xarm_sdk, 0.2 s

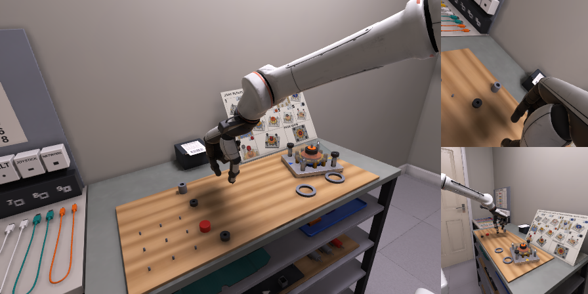R 650 42 896, -1 -1 -100, 100 4 -1, 20, tips 21 37 177, 21 96 178, 9 62 105, -14 57 94, -30 55 85. Base. Camera 187 414 1257, 71 -56 -42, -65 -76 -8
arm.set_servo_cartesian([649.7, 42.3, 895.6, -179.5, 0.8, 92.2])
arm.set_gripper_position(124)
arm.move_thumb(21.1, 37.5, 176.6)
arm.move_index(21.3, 95.7, 178.4)
arm.move_middle(8.5, 61.5, 104.7)
arm.move_ring(-13.9, 57.1, 94.0)
arm.move_little(-30.5, 55.4, 84.5)
base.move(0.0, 0.0, 0.0)

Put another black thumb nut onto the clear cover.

arm.set_servo_cartesian([671.1, 91.8, 883.7, -179.7, 0.4, 93.7])
arm.set_gripper_position(120)
arm.move_thumb(20.8, 37.4, 176.5)
arm.move_index(20.7, 95.4, 178.1)
arm.move_middle(8.3, 61.8, 105.2)
arm.move_little(-30.2, 55.4, 83.9)
base.move(-0.1, 0.0, 0.0)
